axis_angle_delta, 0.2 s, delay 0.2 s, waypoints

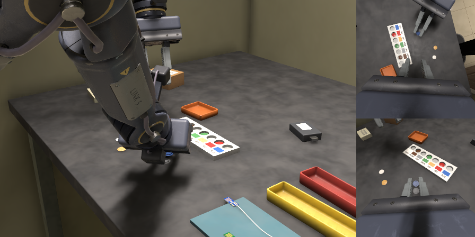R 482 -42 22, 43 64 -63, 83 -56 0, 16. L 509 80 111, -7 -41 -91, -99 16 1, 30. Camera 236 -725 393, 33 85 -40, 93 -38 -3

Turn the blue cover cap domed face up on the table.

right position: 1.6 -1.0 1.5; rotation: -0.86 0.38 0.35 0.1; gripper: 1.5
left position: -0.1 0.1 0.0
